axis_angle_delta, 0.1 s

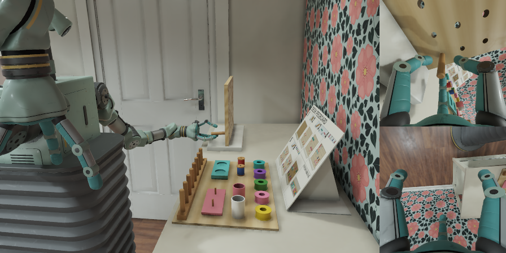R 304 -409 351, 0 0 -100, 57 82 0, 142, tips 0 -82 147, 71 41 147, -71 41 147. L 436 704 85, 100 -7 -1, 3 17 99, 49, tips 0 34 146, 28 -16 146, -28 -16 146. Base. Camera 598 -769 530, -19 95 -26, 98 18 -5

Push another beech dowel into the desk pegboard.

right position: 0.0 0.0 0.0; rotation: 0.99 0.14 -0.04 0.1; thumb: 0.0 0.0 0.0
left position: 0.0 0.0 0.0; gripper: 5.7; thumb: 0.0 0.3 0.0; index: 0.3 -0.2 0.0; middle: -0.4 -0.2 0.0
base: 0.0 0.0 0.0
